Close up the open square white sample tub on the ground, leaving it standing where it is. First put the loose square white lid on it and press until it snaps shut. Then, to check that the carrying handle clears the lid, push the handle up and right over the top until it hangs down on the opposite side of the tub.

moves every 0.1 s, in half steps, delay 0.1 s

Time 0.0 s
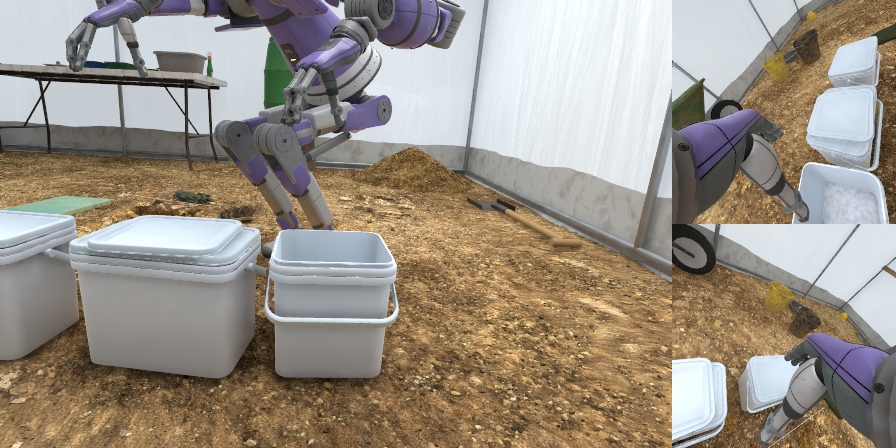C514 R386482466500600500427500432096t515488623i521606624m504606625r487607622e354435540 L489502436500600500573500568096t515512623i521394624m504394625r487393622e555445508

hold
R500506500 L500506500
R500518500e495494496 L500518500e498514499
R498530499e492496493 L498530499e496526501
R498536499e492502491 L498536499e496530501
R500530500e496504494 L500530500e497520501
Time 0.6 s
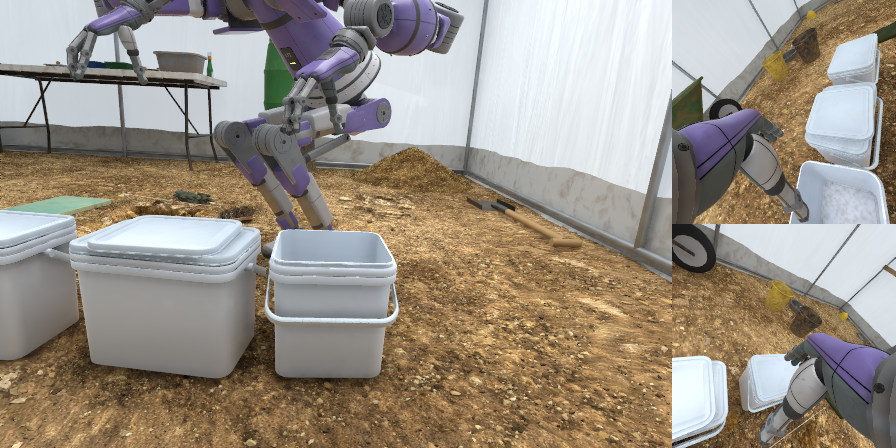C514 R386487466500600500427500432096t515488623i521606624m504606625r487607622e353435539 L489506436500600500573500568096t515512623i521394624m504394625r487393622e554448508

R502518501e499498496 L502518501
L502506501
hold
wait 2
Lm500501500
Li498500500m500515500r500508501
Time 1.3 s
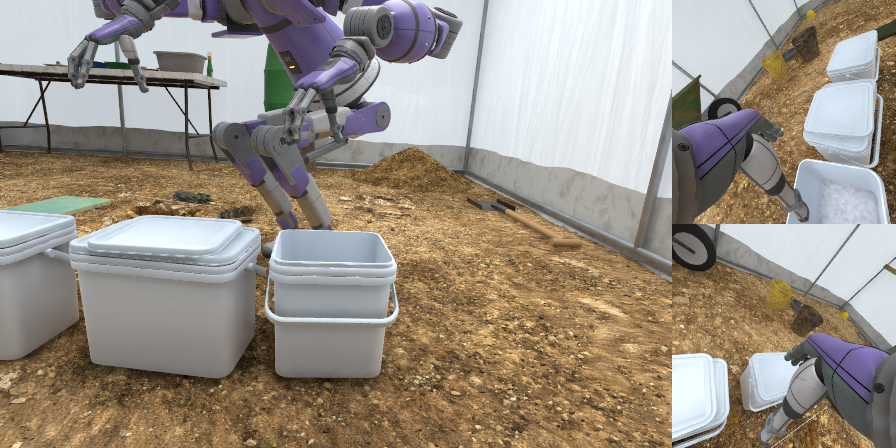C514 R386490466500600500427500432096t515488623i521606624m504606625r487607622e353435539 L489509436500600500573500568096t515512623i521394624m504394625r487393622e554450508

Li496500500m500547485r500538496
Li495500500m501555465r502563471
Lm502543453r502554450
Li498500500m502518464r503529453
Lr501505472
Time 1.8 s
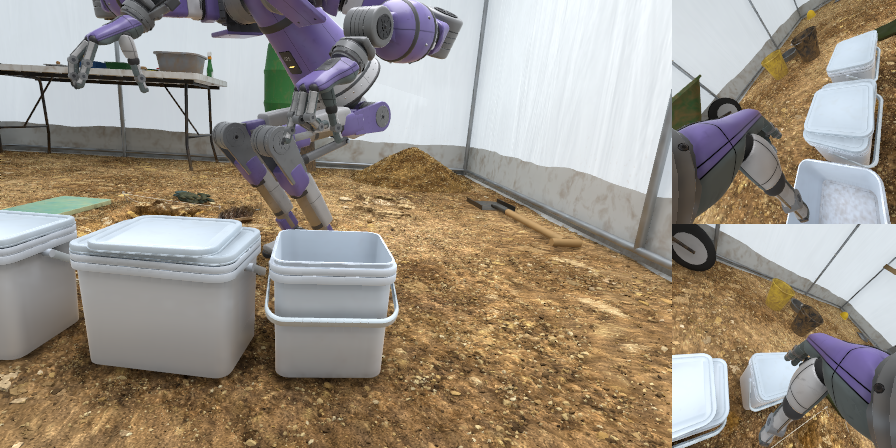C514 R386490466500600500427500432096t515488623i521606624m504606625r487607622e353435539 L489509436500600500573500568072t515512623i516396624m506455580r490460577e554450508

Lm501501494
Lr500499495
Rm500499500 Lr500500498
Ri498500500m500485500r500492501
Ri496500500m500453485r500462496
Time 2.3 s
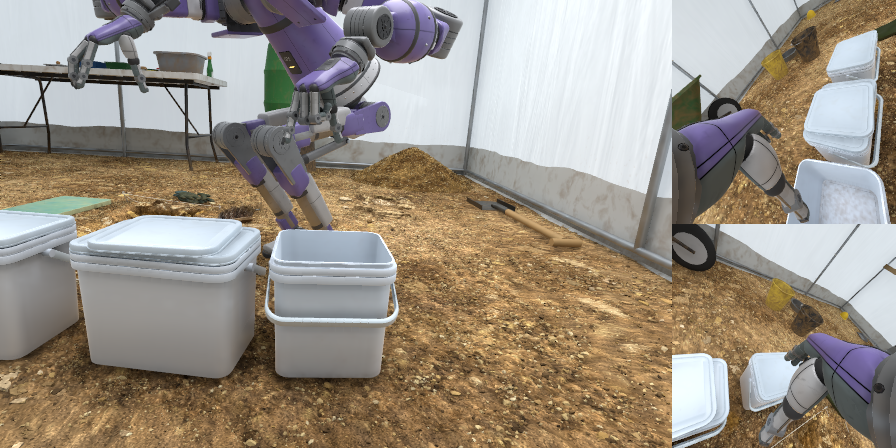C514 R386490466500600500427500432096t515488623i521606624m504603625r487605622e353435539 L489509436500600500573500568072t515512623i516395624m507456575r490460566e554450508

Ri495500500m501445465r502437471
Rm502457453r502446450
Ri498500500m502482464r503472453
Rr501495472
Rm501499494r500500491
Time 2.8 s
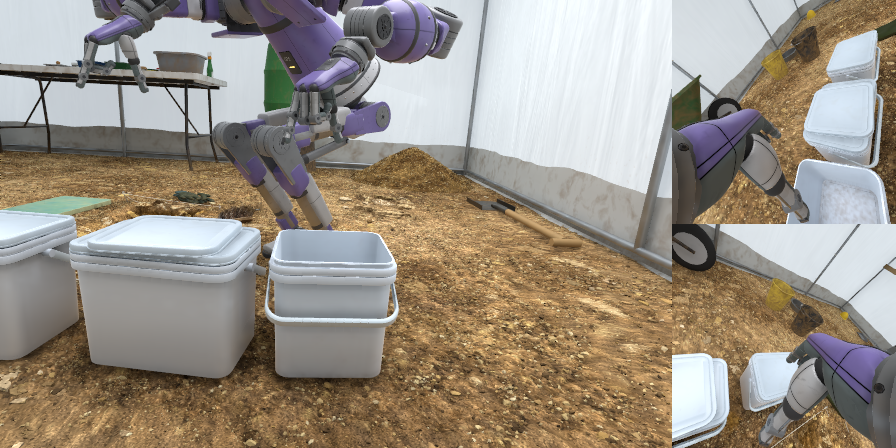C514 R386490466500600500427500432072t515488623i516605624m506544576r490540571e353435539 L489509436500600500573500568072t515512623i516395624m507456575r490460566e554450508

Rr500500495
R502506501t500505501i500496501r500500498 L496504499t500499500i500501500
R502514501499500496500 L489510494502500501500
R504532499499500491500t500505501i500496501 L477522488505500504500t500496501i500503501
R504550499496498486500t500507501i500493501 L463534479506500506500t500499500i499500500
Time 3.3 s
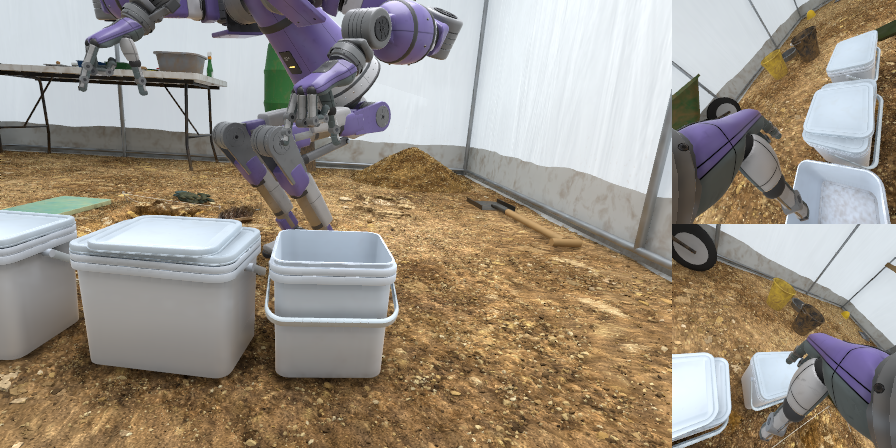C514 R387493466503600500427502432065t515493624i516601625m506544575r490540566e353437539 L487512435499600502573500568070t515511623i516396624m507456575r490460566e553452505

R509568499495498484500t500506500 L450546473508500509500t500499501i500501501
R511582499494498479500t500505500i500494500 L441554468509500509500
R513592498495498477500t499504500i499496500 L434560463511500510500t500499501i500502501
R511594499493498477500t499505500i499496500 L434560463511500510500
R513594500493498477500t500505500i500496500 L432560463511500512500t500498501i500501500
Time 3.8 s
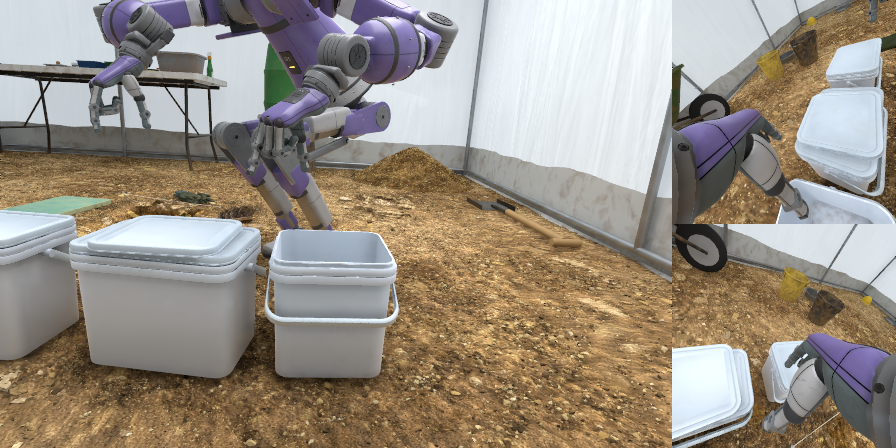C514 R390512466519598496429511430053t515500624i515593626m506544575r490540566e352447544 L473524428492599510573500568067t515510624i515398625m507456575r490460566e548457492

R511592499493498477500t500504500i500496500 L434560465511500512500
R511594497493498477500t500504500i500497500 L432562463511500512500t500497501i500502501
R511592497493498477500t500504500i500496500 L436562464511498512500t500499500i500501500e430558462
R511586499493498477500t500504500i500496500 L439556467511498510500e429560474
R511580499494498479500t500504500i500496500 L442552472509500509500
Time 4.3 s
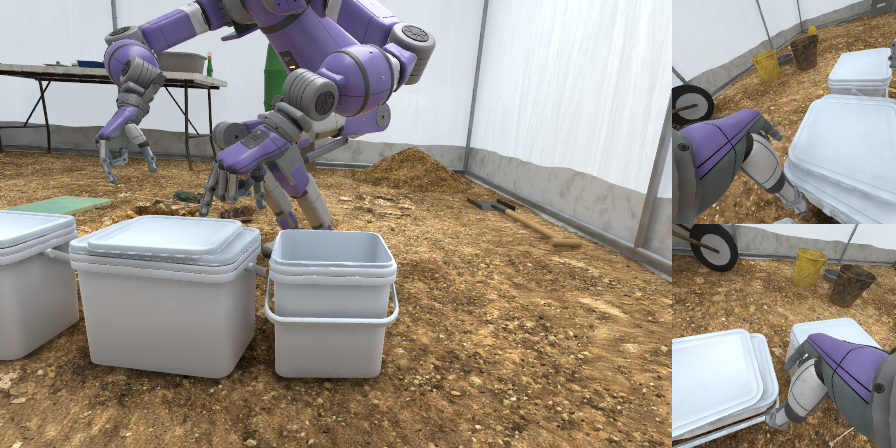C514 R394538465541591491435523428043t515507624i515586626m506544575r490540566e357464551 L455542418481596521573499568063t515506625i515401625m507456575r490460566e529471474

R509560499494500485500t500504500i500496500 L455540477506500508500
R506542500497500491500t500504500i500496500 L468530483504500506500
R502522501497500495500t500504500i500496500 L482516490
R500508500t500503500i500496500
Rt500503500i500495500
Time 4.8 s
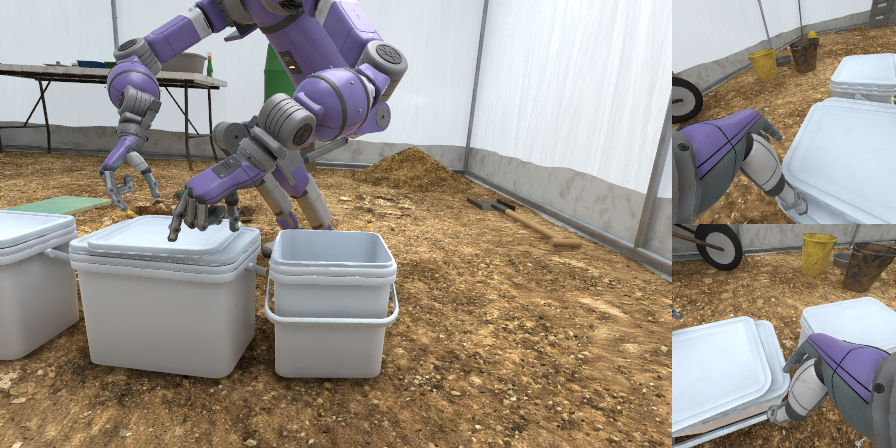C514 R396548465549587489437526427035t515512624i515581626m506544575r490540566e360469552 L447548414477594525573500568063t515507624i515401625m507456575r490460566e519477472

Rt500503500i500495500
Rt500504500i500495500
Rt501504500i500494500
Rt501504500i500494500
Rt500504500i500494500
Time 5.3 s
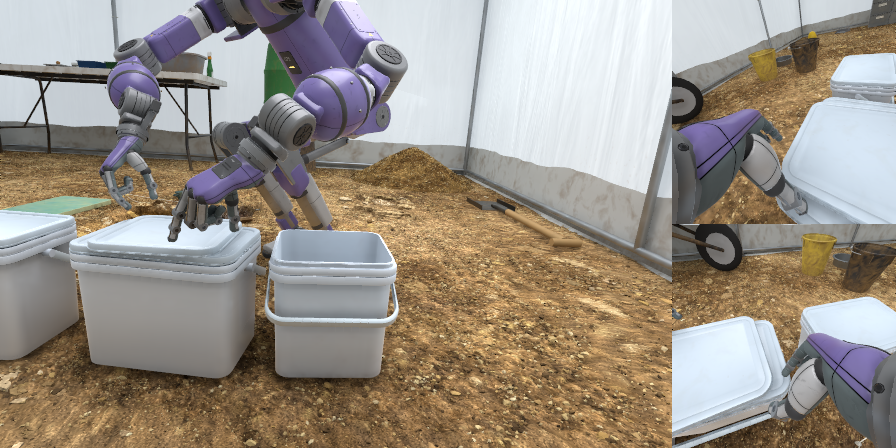C514 R396548465549587489437526427026t515517624i515573626m507544574r490540566e360470552 L447548414477594525573500568063t515507624i515401625m507456575r490460566e519477472

Rt500504500i500494500
Rt500504500i500494500
Rt500505500i500494500
Rt500505500i500494500
Rt500505500i501494500
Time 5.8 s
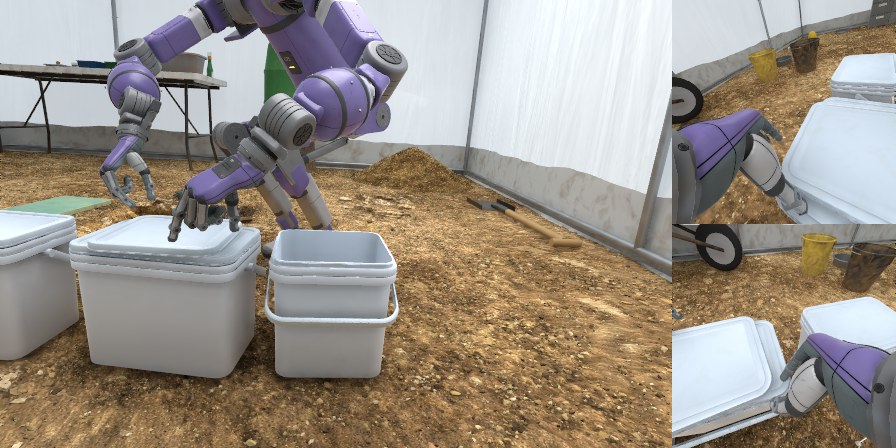C514 R396548465549587489437526427016t515523625i515564626m507544574r490540566e360470552 L447548414477594525573500568063t515507624i515401625m507456575r490460566e519477472

Rt500505500i501493500
Rt500505500i501493500
Rt499505500i500493500
Rt500505500i501493499
Rt500505500
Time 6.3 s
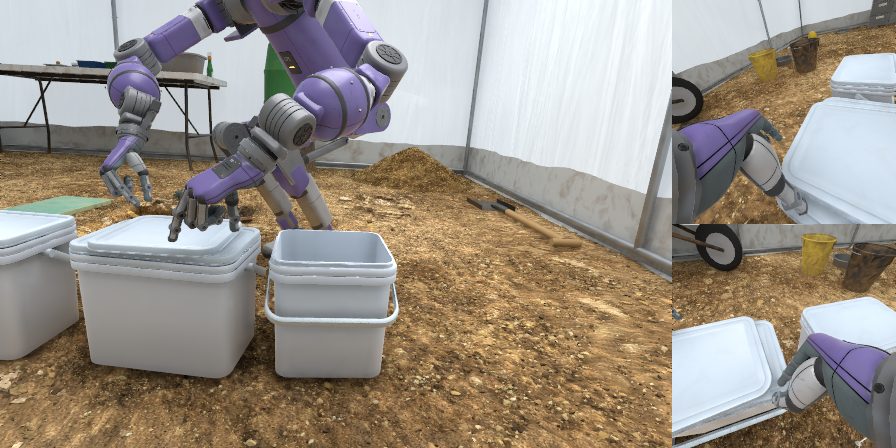C514 R396548465549587489437526427002t515531625i516553626m507544574r490540566e360470552 L447548414477594525573500568063t515507624i515401625m507456575r490460566e519477472

Rt500506500
R501508498t500506500 L497506501
R503522497t500506500 L497522503
R503532497t500506500 L495532503
R503534497t500504499i499500500 L495534503
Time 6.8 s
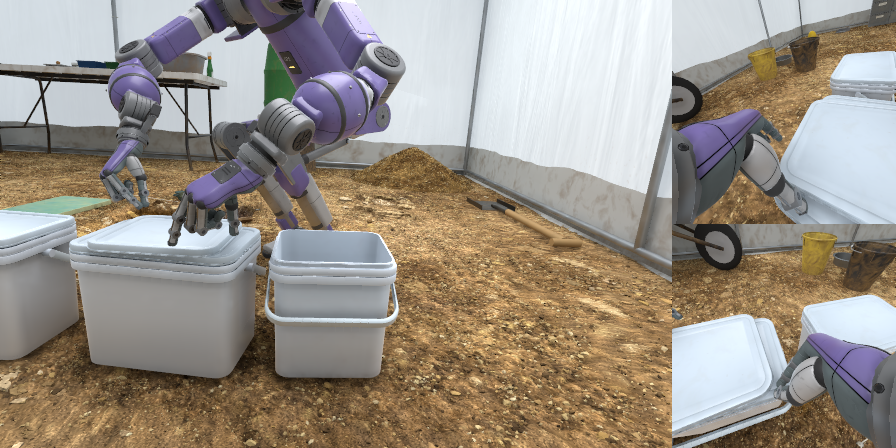C514 R396551465549587489437526427000t515538625i517551625m507544574r490540566e362471551 L447552414477594525573500568063t515507624i515401625m507456575r490460566e517479473

R503532499t500506498i500495499m500500499r500500499 L497530501
R503524499m500500497r500500497 L499524502
R501514498i501494498 L500514500500500500500
R502512501i500499500m500500497r500500497 L501510503
Rt501505499i500502500m500500499r500501499 L501510504t499498500
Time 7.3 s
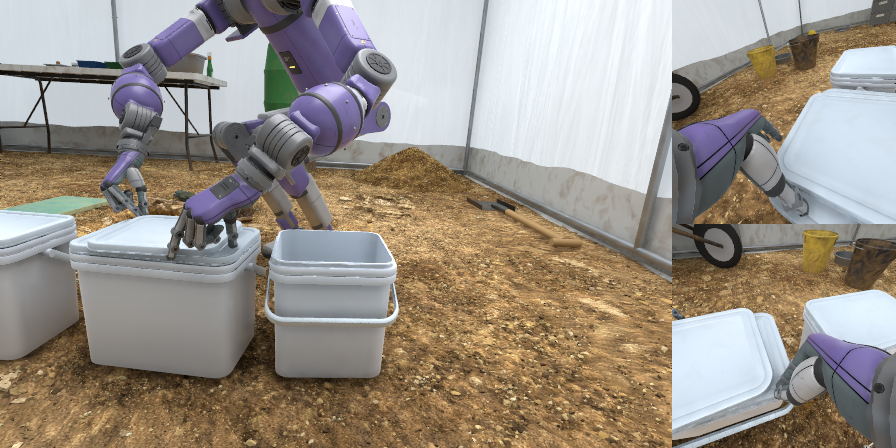C514 R396556464548587489437526427000t514537625i517547624m507544571r490540563e365473550 L446556414477594525573500568065t516508624i515401625m507456575r490460566e514481473

Rm500500501r500500501 Lt498498500
R505510504503500499500 Lt498497500
Rt500505499i499504501r500500502 L501508504499500502500t498497501
Ri500504501m500500501
Rm500500501r500500501 Lt497496501
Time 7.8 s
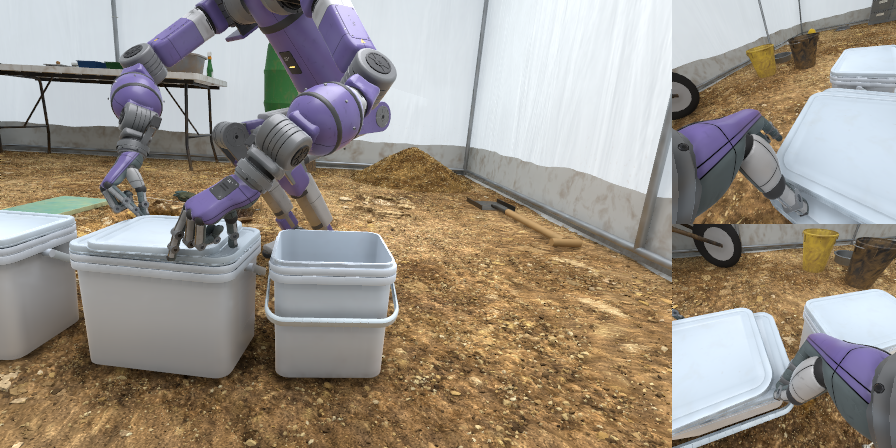C514 R396556464549587489437526427000t514536626i517547624m507544572r490540565e365473550 L446556414477594526573499568064t516508624i515401625m507456575r490460566e514481473

Ri500505501m500500501r500500501
Rt500504498m500500501
Lt497495501
R506506502 L501506504
R506502500t501507498i500503500 L501502504i500501500
R507498498i500502500m500500499r500500499 L499500504t499495500i500503500
Rt500507498m500500498r500500498 L499498504t500495501i500506501m500500499r500500499
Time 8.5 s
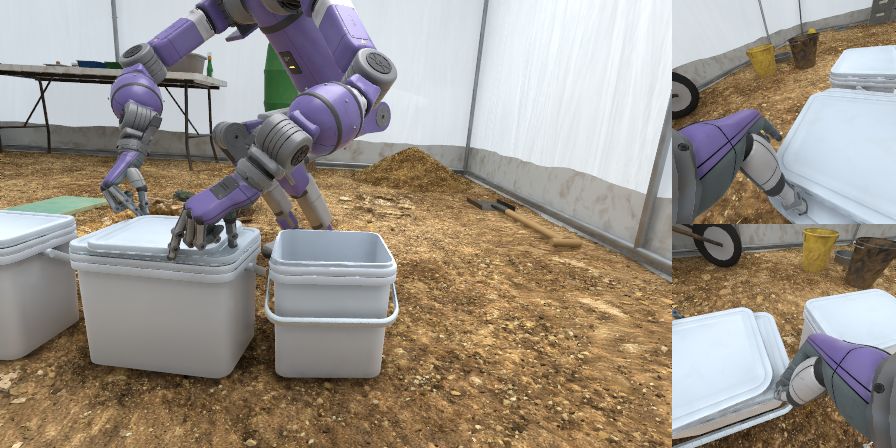C514 R396556464549587489437526427000t514537625i518548625m507544574r490540566e365473550 L446556414478594526573499568063t515507625i515401625m507456575r490460566e514481473

R503498497 Lt501490502i500510502m500500497r500500497
R503500497m500500498r500500498 L499500502t501487502i500512502
R503500497 Lt500490501i500508501m500500497r500500497
R503500497t500505499i500502500 L497502501t500491501i500506500m500500497r500500497
R503500497 L497502503t500491501m500500497
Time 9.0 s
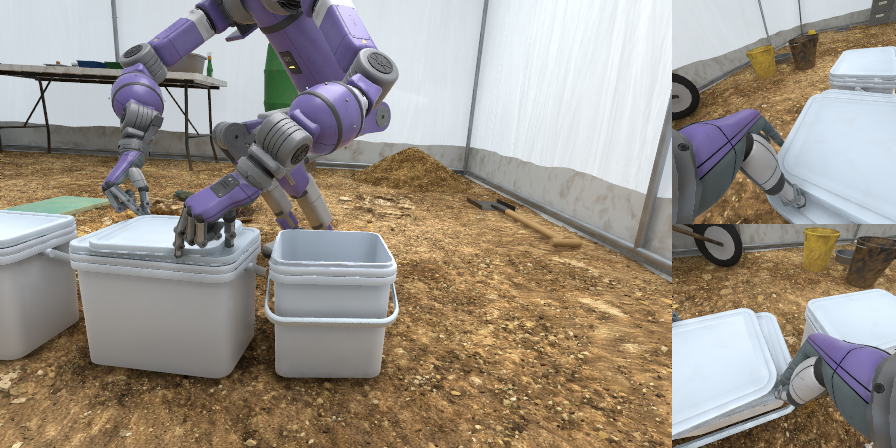C514 R398555463549587490437527427000t514538624i518549625m507544571r490540563e365473549 L446555415477594525573499568051t516500625i515413627m507456571r490460563e515481473

R504500495i500502500 Lm500500497r500500497
Rt500504498i500503500 L494502504m500500497r500499497
R506500496t500504499m500500501r500500501 L494502506m500500497
R508500496i500503500 Lm500500497r500499497
Rt500505499i500502500 Lm500500497r500499498
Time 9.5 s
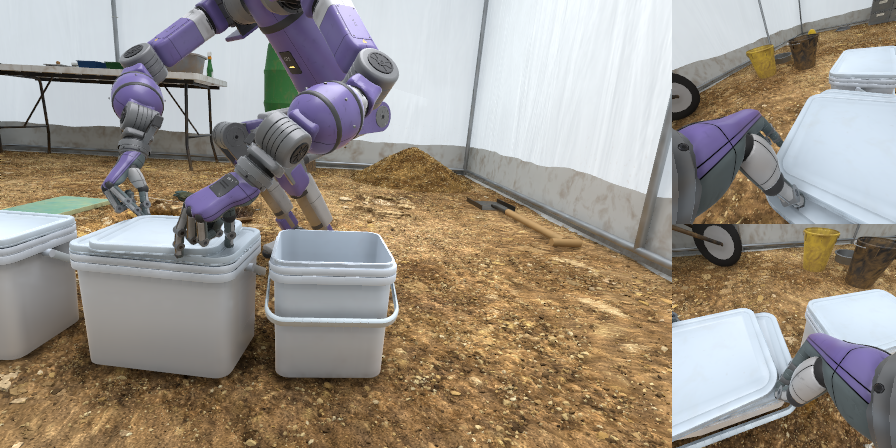C514 R398555463548587490437527427000t514537625i518549625m507544571r490540563e366473549 L446555415477594525573499568051t514500626i514413627m507456566r490459558e515481473

Rt500504498i500503500 L494504504i502505500
Ri500504500 Lm500499498r500499499
Ri500503500 Lr500499499
Rt501506499i501501500m500500499
Rt501506499i501501500m500500498r500500498 Lt503490500
R508498496 L496502505
R508492494t500504498i500503500 L496498505
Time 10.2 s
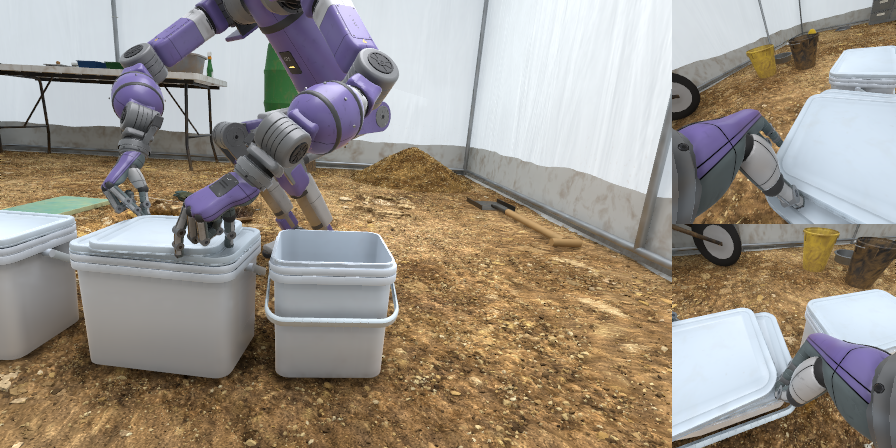C514 R397555463548587490437527427000t514538625i518548625m507544571r490540563e366473549 L446555415478594525573499568051t514500625i514413626m507455563r490457556e515481473

R512486496i500503500 L500490506t503489500i502507500
R523478495i500503500m500500501r500500501 L511482506
R537474496498498499500t500505499i500502500m500499500r500501500 L527476507i502510500
R556472496498496499500i500502500m500500499 L549476510502498501500
R573476495499496497500i500502500r500501499 L566480510
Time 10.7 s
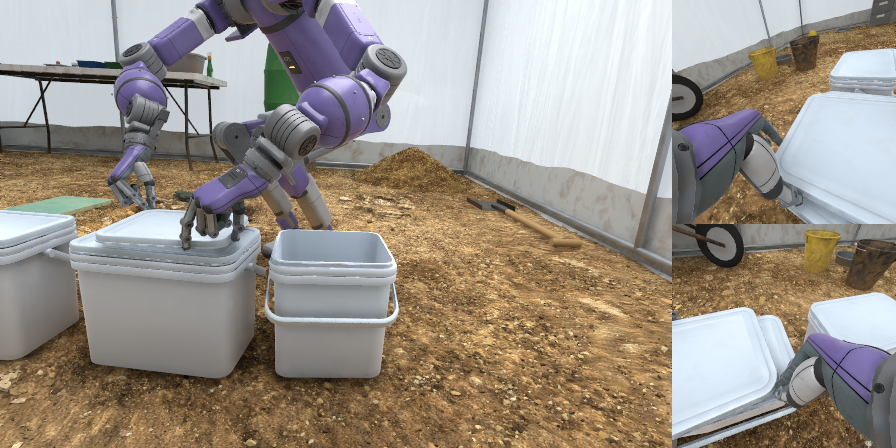C514 R404551463548587490437526427000t514538624i518549625m507543570r490541562e366473549 L452551416477594524573500569049t513498624i514412626m507455563r490457556e522477475

R588484496499496497500r500500499 L581488510501498503500
R596492496499496497500t501504498i501503500 L589494511501496503500
R602496496498496499500r500499500 L597498513502496501500
R603498494498494499500i500503500m500500501 L597502513
R607498496t500505499i500502500m499500500 L599504512502498501500
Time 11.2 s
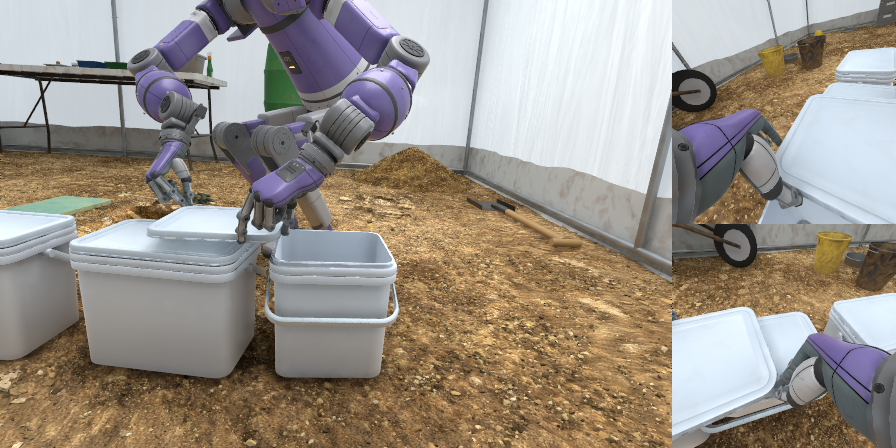C514 R424549463548587491439526425000t514538624i518549625m507544569r490541561e372476545 L473549417476594523570500571049t513498624i514412626m507455563r490457556e531473480

R604498497499496497500i500502500m500500499e563528483 L597504512502496501500t505491501i502508501
R606498498499494497500i500502500r500501499e577542496 L599504512
R604500497i501502500 L599504512502498501500
R602500496498496499500t501504499e568512474 L597504512502498501500
R601502496498496499500i501503500m500500501e560492459 L595506511500496500500
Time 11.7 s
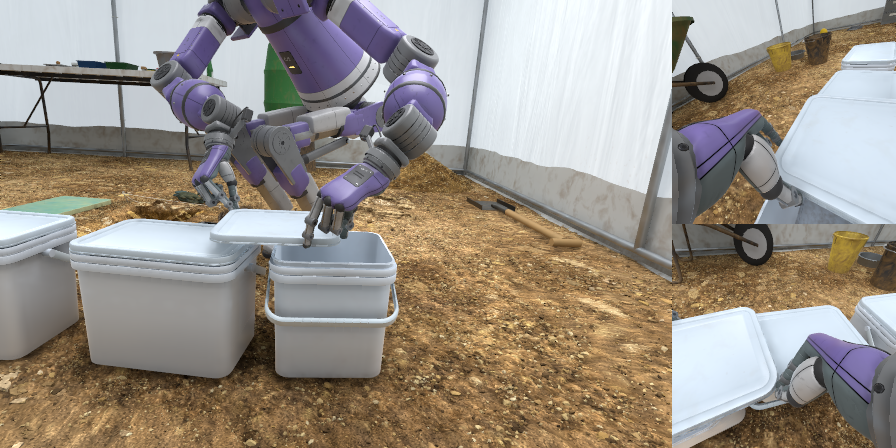C514 R448550463549587493442527423000t514538624i518549625m507544568r490541561e389484542 L500549419475594523568500573049t513498624i513411626m507455563r490457556e537471488

R592506495499496497500i500503500r500499501e558488460 L585512511
R582512496499496497500i500503500e555490468 L572516511502498501500
R568516498t500503498i500503500e553492475 L558520509
R554514497i500503500e544494483 L544520508
R537510498499498497500i500502500e531496489 L525516506502500501500
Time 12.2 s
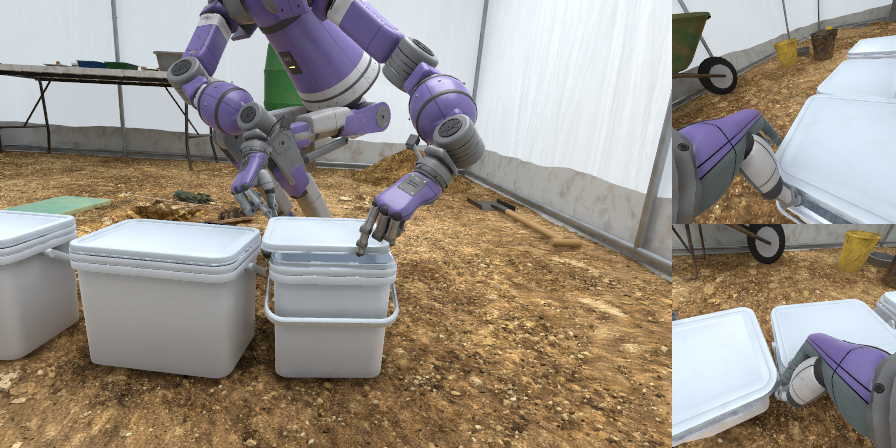C514 R467553463549587494444527422000t514538624i518549625m506544569r490541562e403482534 L520553421474594522566501575049t513498624i513411626m507455563r490457556e537471488

R526506498t500504499i500502500 L513510506
Ri501502500m500500499r500501499 L503504505
Ri501503500
Ri501503500
Ri500503500
R509498497i500503500 L494504504t506492501i502509500
R509500497i500503500 L493506502
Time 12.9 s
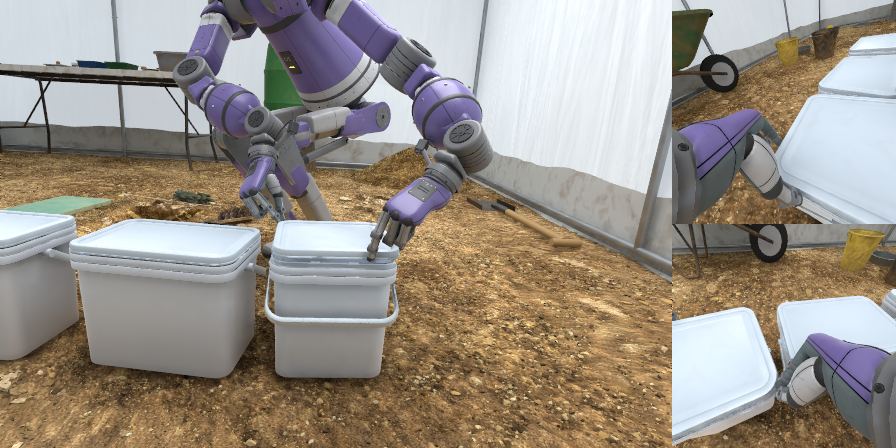C514 R470555464549587495444527421000t514538624i519548625m507544568r490542561e407482533 L523554421474594522566500575049t512498624i513411626m507455563r490457556e536472486

R509504499i501503500 L493510502500502500500
R509506499499500497500i501503500e506496494 L493510502
R509508499i500503500 L493512502502502501500
R508506496i500503500 L493512502
R508506496i500503500 L493512502
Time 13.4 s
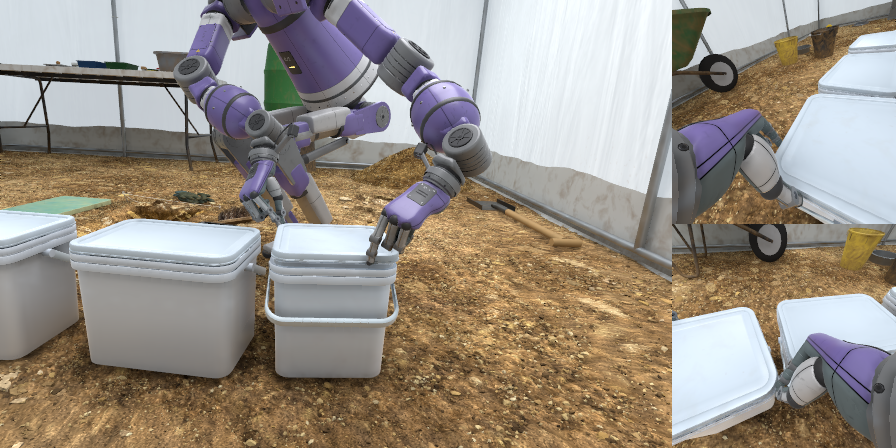C514 R470557464549587494444527422000t514538624i519549625m507544568r490542561e407482532 L523556421475594522566500575050t512499624i513412626m507455563r490457556e534473485

R508506496498500499500i501503500 L494510504
R509504499i501503500 L494508504
R509502499i500503500
Ri500503500
Ri500504500
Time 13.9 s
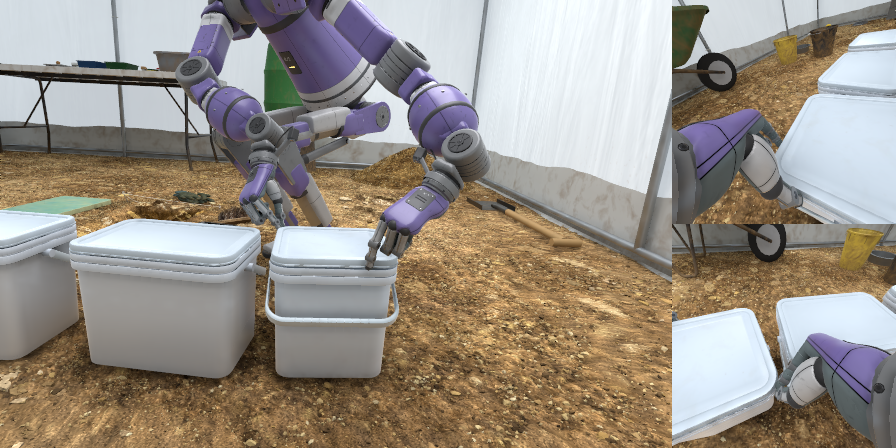C514 R470559463549587494443526422000t513537624i519548625m507544568r490542561e409482533 L523558421475594522566500575050t513499624i513412626m507455563r490457556e532474483

Ri501504500
Ri501504500
R507500498i501504500 L497502503
R504500499i500504500 L497502501t504494501i501505501
R503500499i500504500 L499502502t500499500i500501500
R500500500i500504500 L500500500t500501500i500499500
R497500501i500504500 Lt500502500i500499500
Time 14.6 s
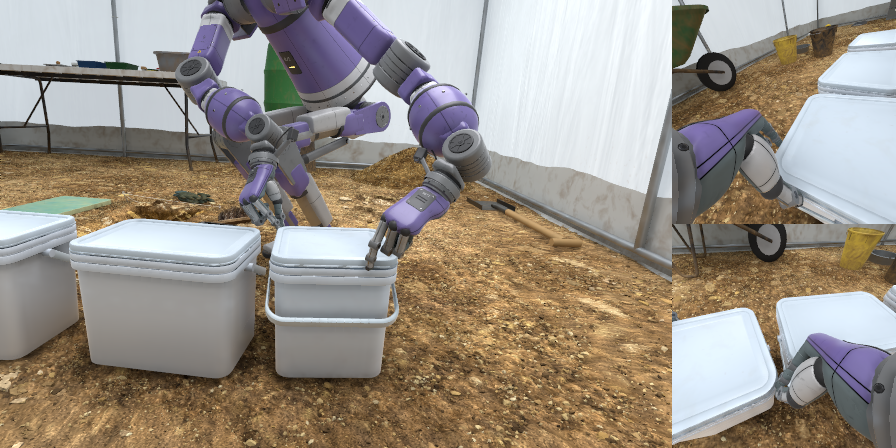C514 R470559464549587494444526422000t513538624i519548625m507544568r490542561e408482533 L523558421475594523567500575051t513499625i513411626m507455563r490457556e532474482

R497500503i500504500 L501500498
R494498504i500503500 L501498496t500502500i500498500
R492490506i500503500 L503492497t500504500i500495500m500500501
R491478508i500502500 L503480499t501506500i501490500m500501505r500502505
R489466509t500500499i500505500 L497472501498500499500t502504500i502493500m500502507r500501505
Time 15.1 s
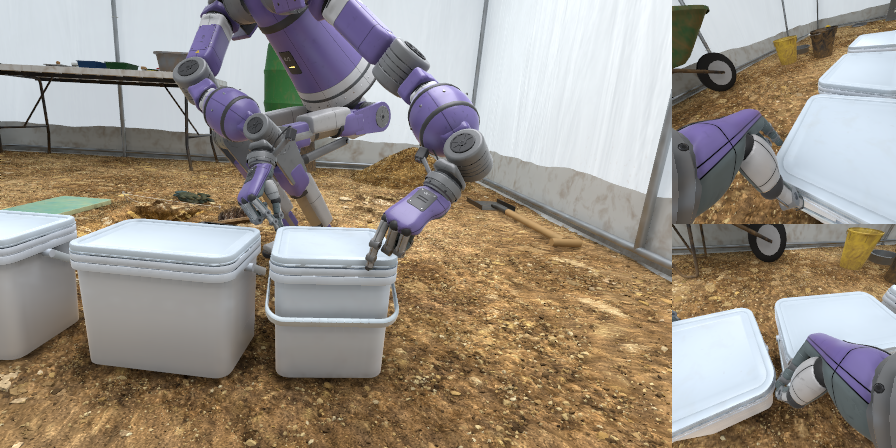C514 R469557465549587494444526421000t513538624i519549625m507544568r490542561e405482533 L523557420475594523567500575057t513503624i513407626m507455563r490457556e533473483

R481454513t500482503i499522504m500500502r500499502e458496507 L485472512497500497500t502504499i502493499m500502508r500500506
R471442518t500457501i499549501m500500505r500499504e446500516 L470478528496500494500t501504499i501496499m500500506r500501506
R455434527t501451498i498553498m500500505r500499505e435504529 L451486545492500491500i501494498
R442428533t501463495i498541494m500500504e427504541 L437494557489498488500t500504499i500495498m500499502
R435426537t501483496i498520495e423496540 L430496563487498487500r500500501
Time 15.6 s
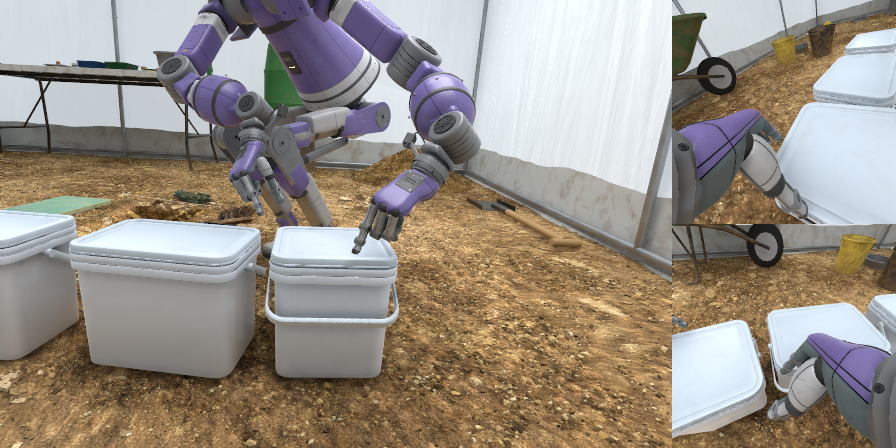C514 R461543470549587493444526422059t514496625i517595627m506544573r490540565e390482539 L516552426480596519567499575068t514510624i515399625m507456573r490460565e543469499

R437430536e426486532 L432498559489498490500i500495499r500500501e529470552
R444436534e435480525 L435502554489500490500
R458450526i499500500 L448504542492500493500m500500501
R473470516t501501500i500499500 L468508525495500496500
R487488506 L485508512i500499500
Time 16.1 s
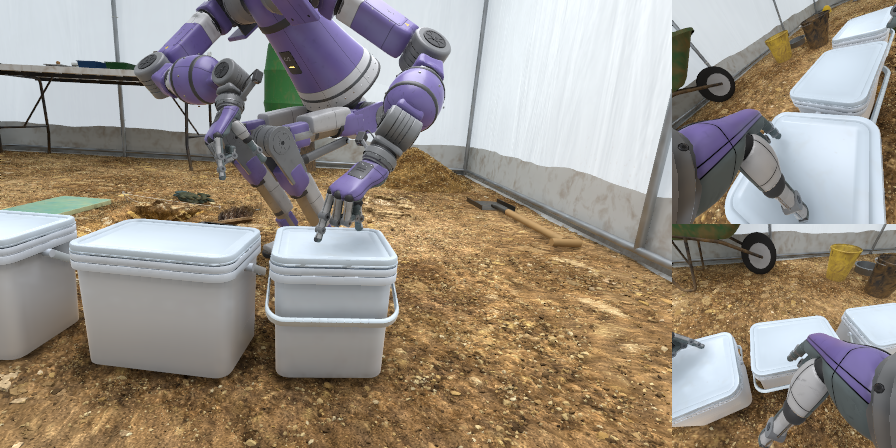C514 R448528477549587493444526421075t514486622i516608623m506544574r490540566e376479544 L502552439489599510566500576071t515512623i515395624m507456574r490460566e548463506

R497496501t500501501
hold
Rt500501501i500499501
Ri499499501
hold
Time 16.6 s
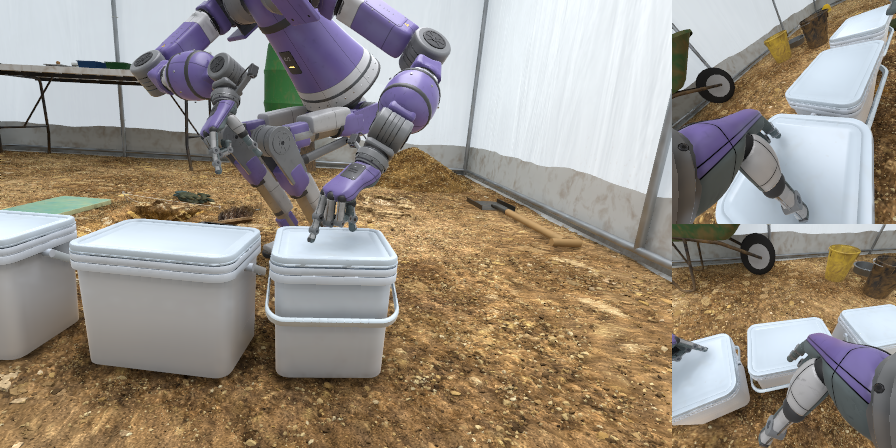C514 R446526478550587494444526421073t515487623i516607623m506544574r490540566e374478545 L500553440490599509565500576072t514512623i515394624m507456575r490460566e548463507

hold
L500508500
L499514502
L499514502
L500510500
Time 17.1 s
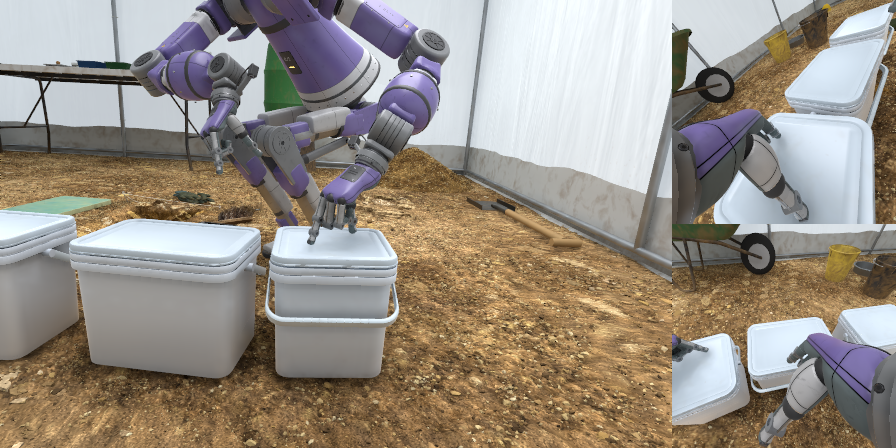C514 R446526478549587494444526421071t515488623i515604624m506544574r490540566e374478545 L500555440490599509566500576072t514512623i515394624m507456575r490460566e547464507

hold
hold
L500502500500502500500t501500500
hold
L500502500500502500500
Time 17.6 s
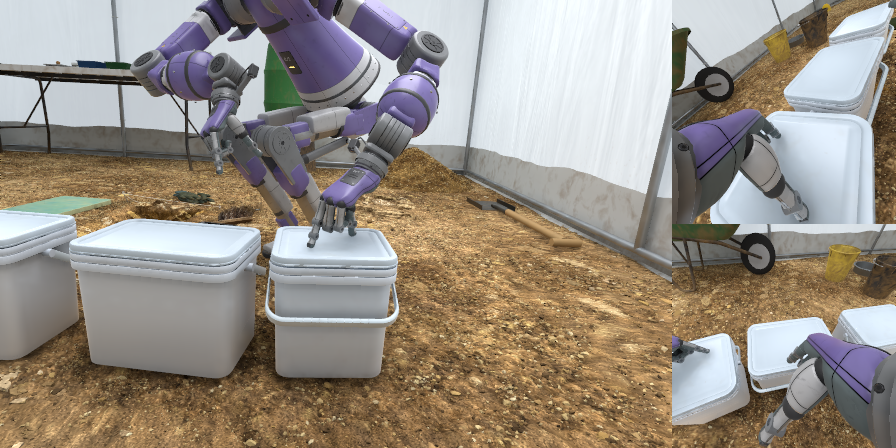C514 R446526478550587494444526421071t515488623i515604624m506544574r490540566e374478545 L500556440489599509566500575072t515513623i515394624m507456575r490460566e547465507

hold
hold
L500502500499500502500t500499500
L499504502497500501500
Li501500500
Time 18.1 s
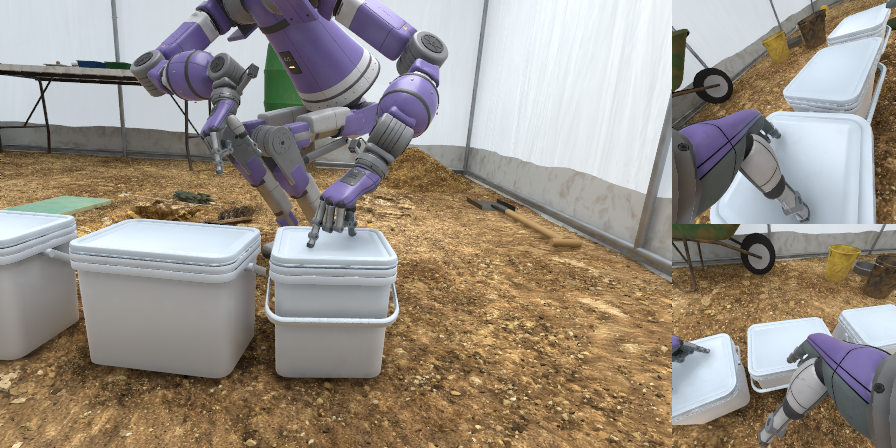C514 R446526478550587494444526421071t515488623i515604624m506544574r490540566e374478545 L500556440489599509566501575072t516513623i515394624m507456575r490460566e546466507

L499504502500502500500
hold
L502504501499502502500t499498500
hold
Lt498497500
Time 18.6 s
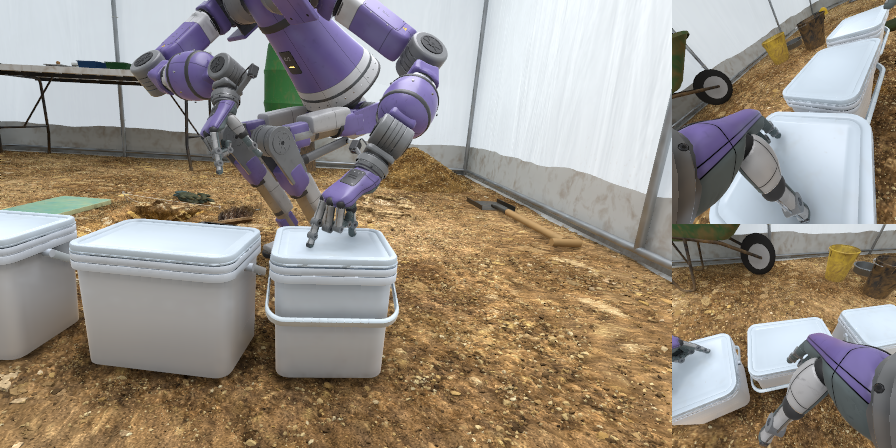C514 R446526478550587494444526421071t515488623i515604624m506544574r490540566e374478545 L500556440489599509567501574073t516513622i516394624m507456575r490460566e546466507

L499506502498502499500t498495501
hold
Li500501500
L500504500499500502500t497495501
hold
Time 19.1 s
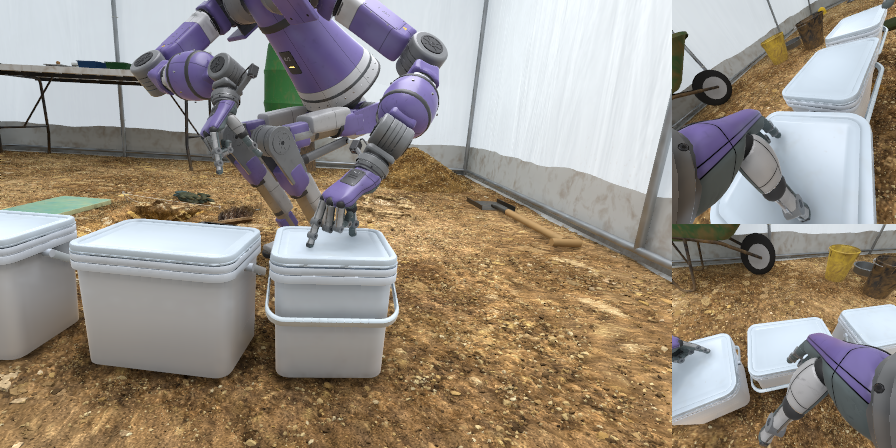C514 R446526478550587494444526421071t515488623i515604624m506544574r490540566e374478545 L500556440489599509568500574072t516512622i516394623m507456575r490460566e547466507

Lt497495501
hold
Li500502501
Lt497495501i500504501
Lt496495501i500505502
Li500506502
Li500506502
Li500507502
hold
hold
Li500506501
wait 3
Li499505501
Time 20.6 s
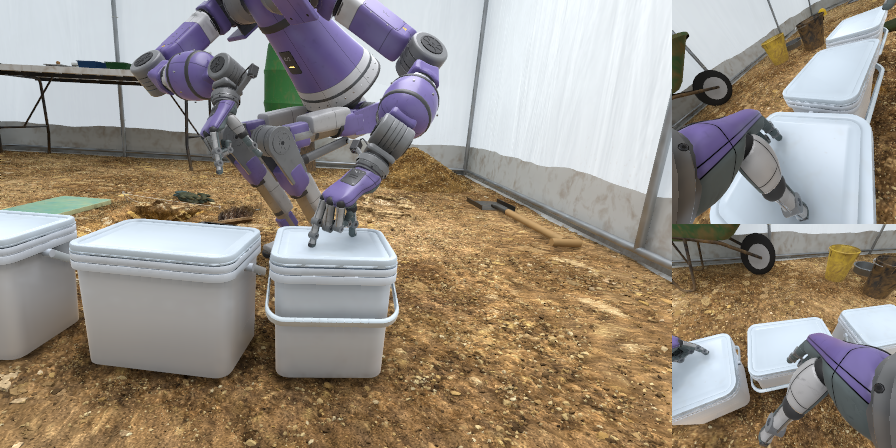C514 R446526478550587494444526421071t515488623i515604624m506544574r490540566e374478545 L500556440489599509568501574068t515511623i515400625m507456575r490460566e546466507

Li499506501
hold
Li500507502
Li500507502
Li500508502
Lt498497500
hold
Lt499497500i501506501
hold
hold
hold
Lt500497501i500505501
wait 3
Lt501498500
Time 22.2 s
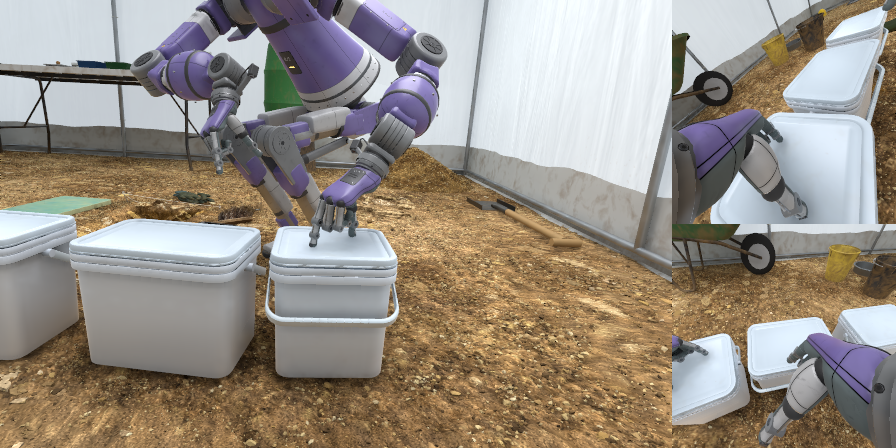C514 R446526478550587494444526421071t515488623i515604624m506544574r490540566e374478545 L500555440489599508568502574065t514510623i516403626m507456575r490460566e546466507

Li500504501
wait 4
L501512504t502497501i500503500
L501516504
L501520504t502497501i500502500
L501524504t502498501
L501526504i499502501
L500528506
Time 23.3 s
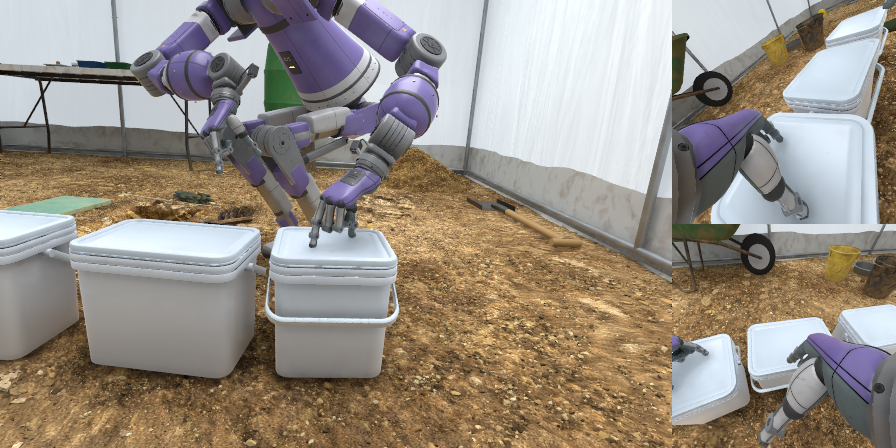C514 R446526478550587493444526421071t515488623i515604624m506544574r490540566e374478545 L500556439489599508568502573066t515511623i516404626m507456575r490460566e546467507

L502530507i499501500
hold
L504532508i499499500
Lt501495501i499498500
Lt500495501
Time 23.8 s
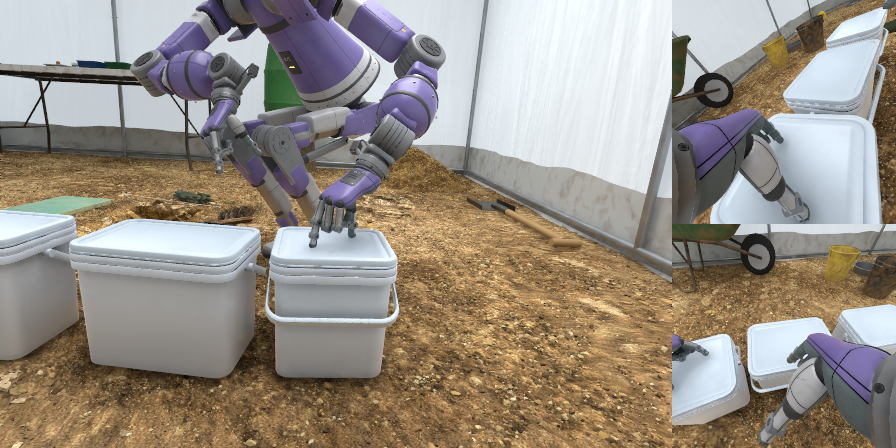C514 R446526478550587493444526421071t515488623i515604624m506544574r490540566e374478545 L499556439488599507568503573066t516513622i516406627m507456575r490460566e546467507

Li498497499
Li498496498
Li498495498
Li498495498
hold
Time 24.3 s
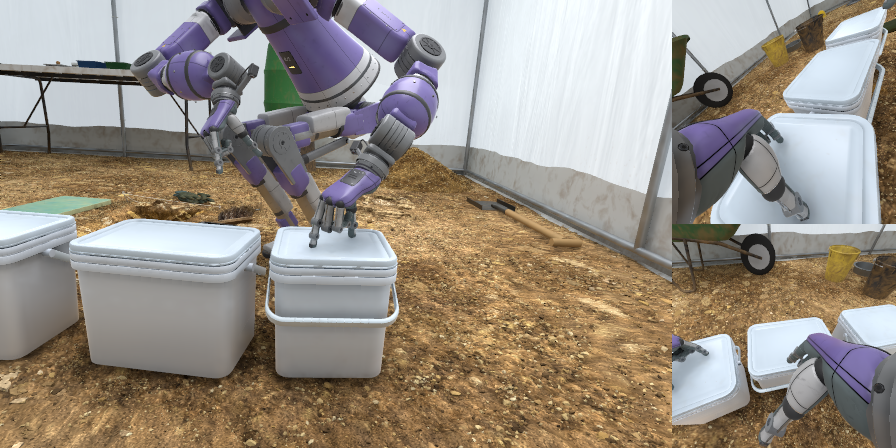C514 R446526478550587493444526421071t515488623i515604624m506544574r490540566e374478545 L500556439488599508568502573066t516512623i516404626m507456575r490460566e546467507

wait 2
Lt500496500i498496499
Li498497499
hold
L501502498500500500500t499490504i498504502
Lt499486504i498507502
